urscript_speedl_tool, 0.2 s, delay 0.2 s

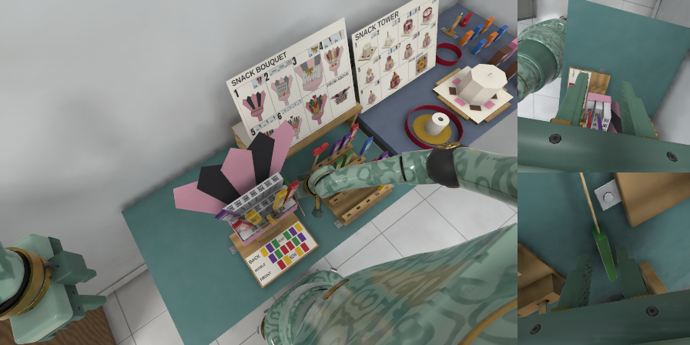R 80 895 355, -34 91 25, -89 -22 -41, 28. L -276 431 19, 0 100 0, -56 0 83, 34. Base. Camera 905, -5 90 43, 100 5 0

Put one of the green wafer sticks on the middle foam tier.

speedl(in_tool([-0.001, -0.004, 0.030, 0.01, -0.03, -0.02]), a=5) # right
rq_move(190) # right
speedl(in_tool([0.000, 0.000, 0.000, 0.00, 0.00, 0.00]), a=5) # left
rq_move(176) # left
set_base([0.000, 0.000, 0.00])
